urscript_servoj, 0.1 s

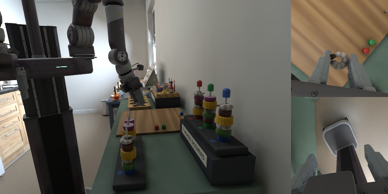R joints -17 7 34 122 0 16 32, 310 -114 230, 0 0 -100, -26 -97 0, 94. L joints 15 28 44 109 -104 24 -1, 320 348 133, -1 40 -92, 100 1 -1, 35. Torso joints 888. Base. Camera 921 -23 317, -81 55 -23, 57 82 -4
servoj([-0.2917, 0.1219, 0.6014, 2.1356, -0.0039, 0.2823, 0.5562]) # right
rq_move(0) # right
servoj([0.2591, 0.4858, 0.7630, 1.8955, -1.8122, 0.4150, -0.0126]) # left
rq_move(160) # left
set_torso([0.888])
set_base([0.000, 0.000, 0.0000])

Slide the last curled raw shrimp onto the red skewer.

servoj([-0.2906, 0.1207, 0.6018, 2.1370, 0.0006, 0.2812, 0.5509]) # right
servoj([0.0870, 0.5177, 0.6174, 1.9643, -1.6047, 0.4068, -0.1267]) # left
rq_move(167) # left
set_base([0.000, 0.000, -0.0003])
